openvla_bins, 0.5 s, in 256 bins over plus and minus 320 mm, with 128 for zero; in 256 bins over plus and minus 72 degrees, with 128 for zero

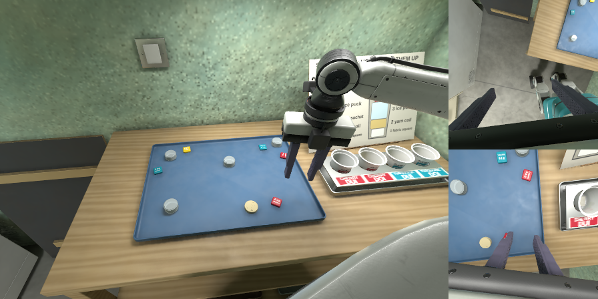R 190 60 514, 1 73 68, 99 9 -12, 46. L -373 30 64, 0 73 68, 88 -32 34, 128. Base. Head -28 43. Camera 491, 0 -73 -68

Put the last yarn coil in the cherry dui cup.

89 145 124 128 112 114 91 128 128 128 128 128 128 255 128 128 128 128 128
